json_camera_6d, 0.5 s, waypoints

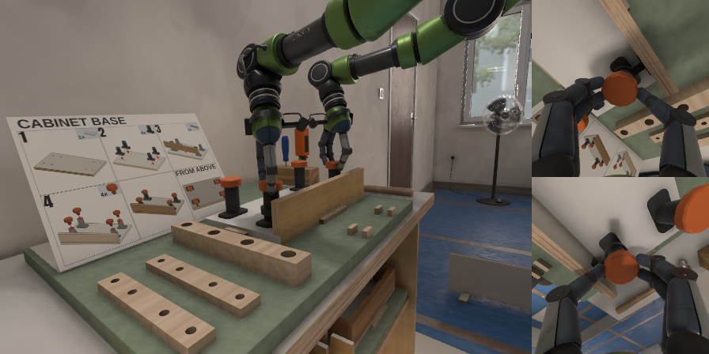R 193 -42 828, 2 95 32, -34 -30 89, 41, tips 0 -28 145, 12 29 146, -12 30 147. L 7 10 610, 5 94 33, 10 32 -94, 41, tips 0 30 145, 12 -30 147, -12 -27 147. Base. Camera 1077, -6 -98 -18
{"right": {"position": [0.193, -0.042, 0.828], "rotation": [-0.939, 0.132, -0.318, -0.344, -0.297, 0.891], "gripper": 0.041, "thumb": [0.000, -0.028, 0.145], "index": [0.012, 0.029, 0.146], "middle": [-0.012, 0.030, 0.147]}, "left": {"position": [0.007, 0.010, 0.610], "rotation": [0.994, -0.082, 0.074, 0.097, 0.323, -0.941], "gripper": 0.041, "thumb": [0.000, 0.030, 0.145], "index": [0.012, -0.030, 0.147], "middle": [-0.012, -0.027, 0.147]}, "base": [0.000, 0.000, 0.000]}

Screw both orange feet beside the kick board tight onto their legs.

{"right": {"position": [0.191, -0.040, 0.829], "rotation": [-0.653, -0.098, 0.751, 0.738, -0.304, 0.602], "gripper": 0.026, "thumb": [0.000, -0.013, 0.141], "index": [0.012, 0.016, 0.144], "middle": [-0.012, 0.017, 0.144]}, "left": {"position": [0.007, 0.011, 0.611], "rotation": [0.439, 0.140, -0.888, -0.879, 0.271, -0.392], "gripper": 0.026, "thumb": [0.000, 0.014, 0.141], "index": [0.012, -0.016, 0.143], "middle": [-0.012, -0.015, 0.144]}, "base": [0.000, 0.000, 0.000]}
